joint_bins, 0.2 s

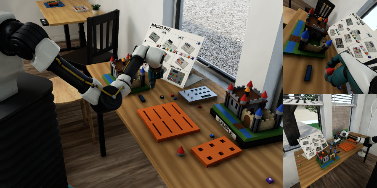R joints 24 39 92 50 -77 -19, 544 -431 83, 0 0 -100, 94 35 0, 16, tips 15 31 124, 24 60 126, 7 63 125, -10 40 59, -21 40 54. Torso joints 326. Base. Camera -576 -905 728, 78 37 -50, 43 -90 0

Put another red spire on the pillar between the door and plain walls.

134 133 136 132 117 136 2 128 128 128 128 128 128 128 128 128 128 128 128 128 129 127 128 128 128 128
